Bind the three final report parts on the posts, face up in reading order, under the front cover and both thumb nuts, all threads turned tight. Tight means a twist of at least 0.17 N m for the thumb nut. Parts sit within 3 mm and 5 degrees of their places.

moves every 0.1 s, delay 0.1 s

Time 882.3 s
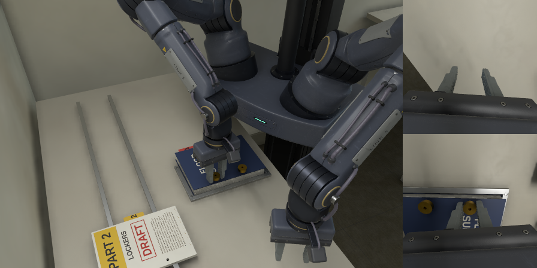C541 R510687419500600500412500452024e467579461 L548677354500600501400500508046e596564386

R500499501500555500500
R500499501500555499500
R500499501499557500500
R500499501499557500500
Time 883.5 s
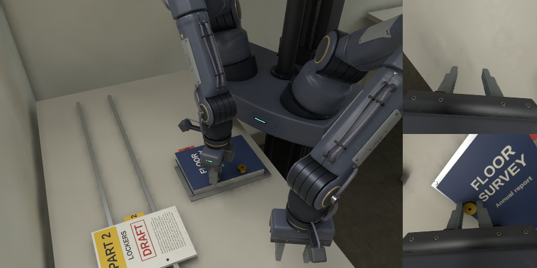C541 R510687419500600500543500590024e488564459 L548677354500600501400500508046e596565386

R500499502500556500500
R500499502500556500500
R500499502500555500500
R500500502500557500500
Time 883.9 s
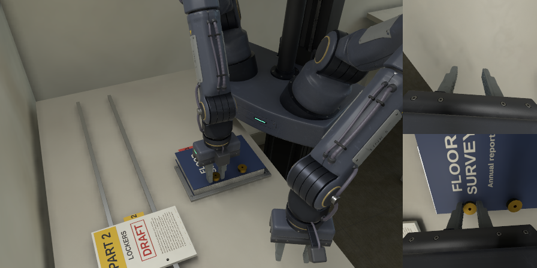C541 R510687419500600500595500530024e497561458 L548677354500600501400500508046e596565386

R500500502500557500500
R500500502500556500500
R500500502500557500500
R500500502500556500500
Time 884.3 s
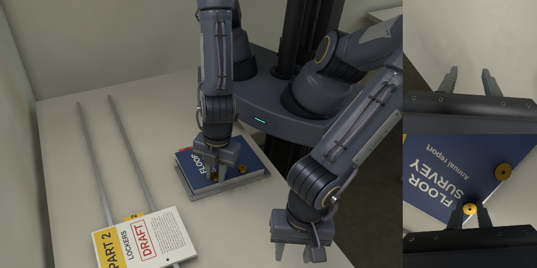C541 R510687419500600500586500449024e507560457 L548677354500600501400500508046e596564386

R500500502500556500500
R500500502500556500500
R501500502500555500500
R501500502500554500500
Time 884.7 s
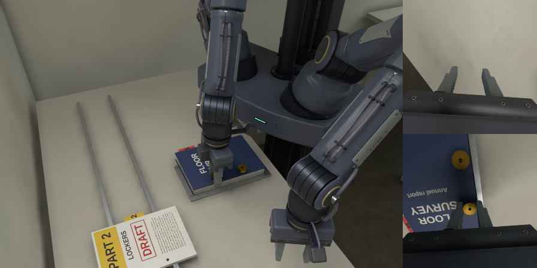C541 R510687419500600500531500405024e517560457 L548677354500600501400500508046e596565386

R501500502500541500500
R500500502500526500500
R500500502500513500500
hold
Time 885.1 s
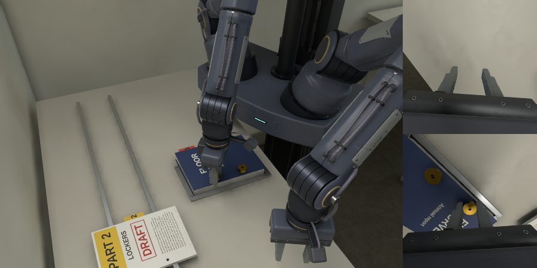C541 R510687419500600500468500405024e525561457 L548677354500600501400500508046e596565386

hold
R501500502500508500500
R501500502500514500500
R500500502500511500500
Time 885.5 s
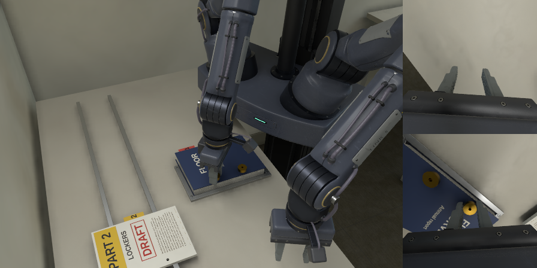C541 R510687419500600500460500409024e526561457 L548677354500600501400500508046e596565386

hold
hold
R500500502500517500500
R500500502500531500500
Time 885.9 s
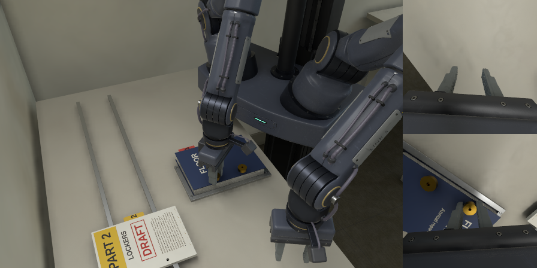C541 R510687419500600500454500411024e527562457 L548677354500600501400500508046e596564386

R500499502500524500500
hold
hold
hold
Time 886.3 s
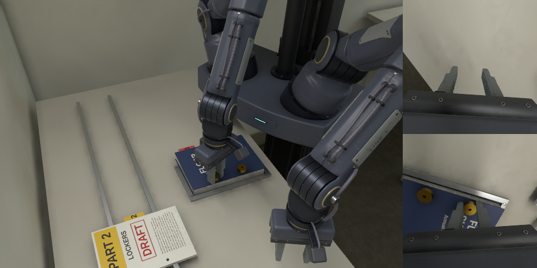C541 R510687419500600500430500429023e531563457 L548677354500600501400500508046e596565386

R501499502500508500500
R501499502500514500500
R501499502500511500500
R501499502500505500500
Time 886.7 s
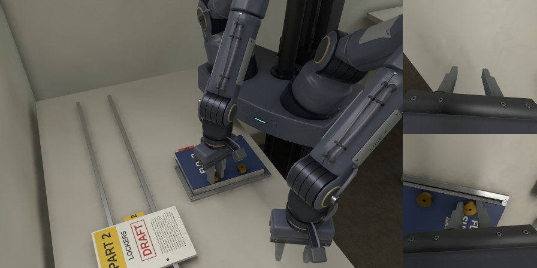C541 R510687419500600500422500438023e532563457 L548677354500600501400500508046e596564386

hold
hold
R501499502500501500522
hold
hold
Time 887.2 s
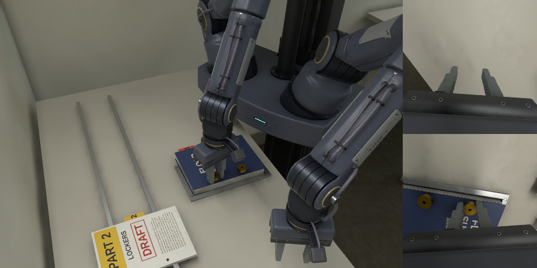C541 R510687419500600500421500439022e533563457 L548677354500600501400500508046e596564386

hold
hold
hold
R500497501
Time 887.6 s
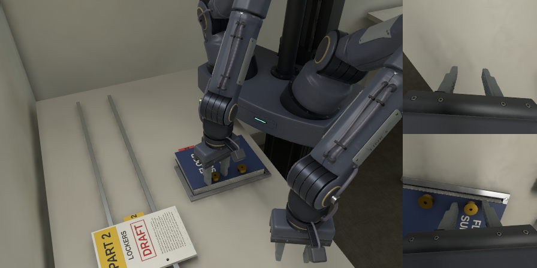C541 R510687419500600500420500440044e533563457 L548677354500600501400500508046e596565386

R500491501
R500484501
R500479501
R489479511
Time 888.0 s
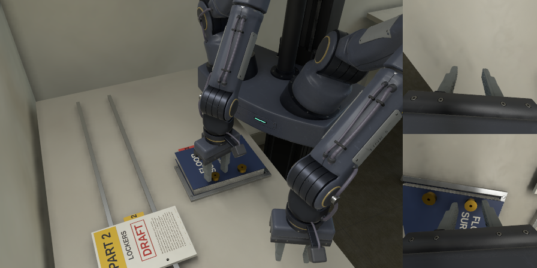C541 R510683419500600500420500440044e534561459 L548677354500600501400500508046e596565386

R472483527
R459486538500501500500
R455487542
R455487543500501500500
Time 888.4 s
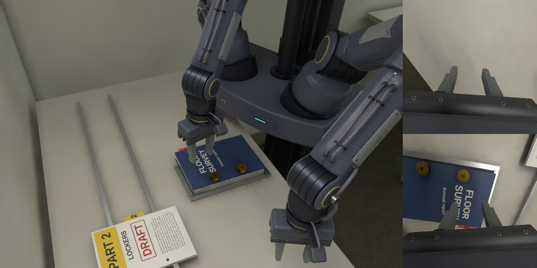C541 R500676428500600500420500440044e527553465 L548677354500600501400500508046e596565386

R456487543500501500500
R456487542501501500500
R456487542501501500500
R454487543500502500500
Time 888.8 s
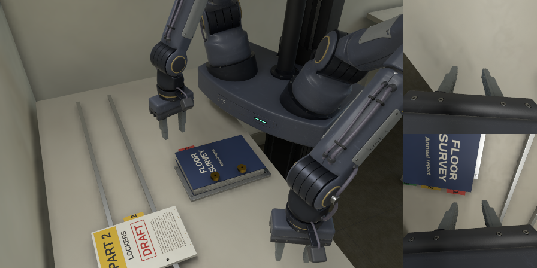C541 R479670448500600500419500441044e511545473 L548677354500600501400500508046e596565386

R454487543
R459488539
R465489534501501501500
R473491526
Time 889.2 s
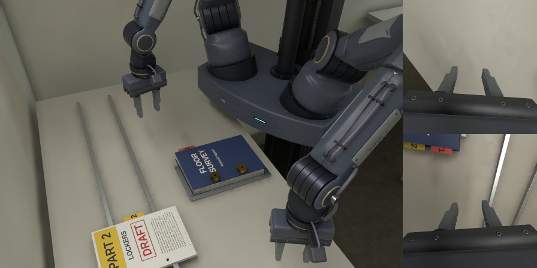C541 R461665465500600499418500443044e498540485 L548677354500600501400500508046e596565386

R479494520
R487496513
R494498506500501500500
hold
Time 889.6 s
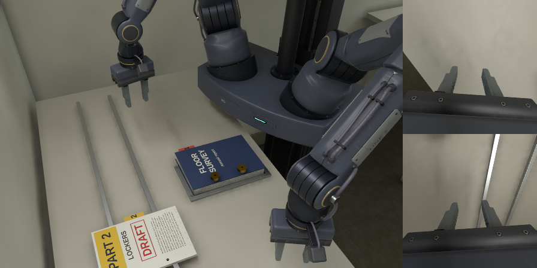C541 R453663472500600500417500444044e493539490 L548677354500600501400500508046e596565386

hold
hold
hold
hold
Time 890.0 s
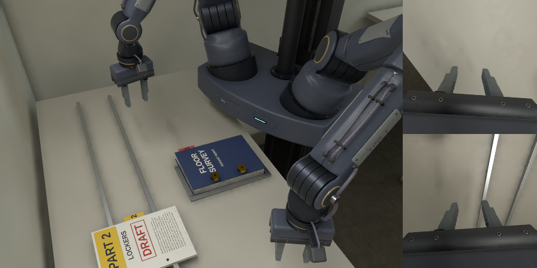C541 R453663472500600500417500444044e493539490 L548677354500600501400500508046e596565386

hold
hold
hold
hold
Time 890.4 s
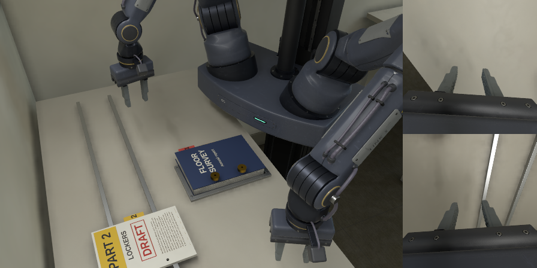C541 R453663472500600500417500444044e493539490 L548677354500600501400500508046e596565386

hold
hold
hold
hold
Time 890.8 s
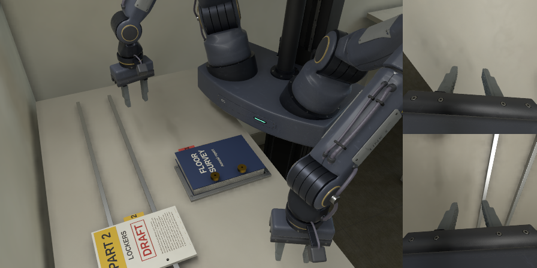C541 R453663472500600500417500444044e493539490 L548677354500600501400500508046e596565386

done
